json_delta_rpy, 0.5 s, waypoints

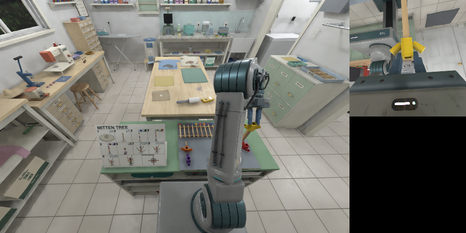R 379 -244 1170, -71 5 -71, -8 -100 1, 25. Base. Camera 4 149 1604, 69 -1 -72, -1 -100 0

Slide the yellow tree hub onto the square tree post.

{"arm": {"position": {"x": 0.8, "y": -0.4, "z": -115.7}, "rotation": {"roll": 0.1, "pitch": 0.1, "yaw": 0.5}, "grip": 0.00}}
